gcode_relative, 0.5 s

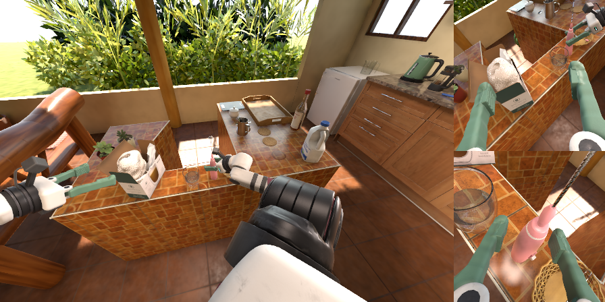R 439 -468 106, 82 -7 -57, -9 -100 0, 58. L 559 -101 320, 16 -89 -42, -98 -17 0, 100. Camera 96 -71 660, 40 -63 -67, -84 -54 0

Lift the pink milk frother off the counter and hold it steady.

T1 G91 G1 X0.2 Y0.6 Z0.4 A0.0 B0.0 C0.0 S11.7
